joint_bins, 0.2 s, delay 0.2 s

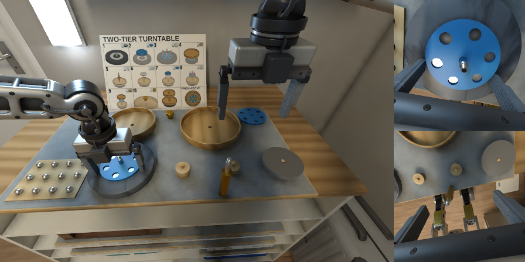R joints 111 37 -86 107 -69 101 -107, 384 -124 238, 0 0 -100, 0 -100 0, 110. L joints 109 45 -121 112 -84 69 -115, 407 191 48, 0 0 -100, 5 -100 0, 110. Torso joints 391. Base. Camera 124 -4 421, 75 -4 -66, -5 -100 0

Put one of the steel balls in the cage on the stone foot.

128 128 128 128 128 128 128 255 132 131 129 134 130 131 133 255 128 128 128 128
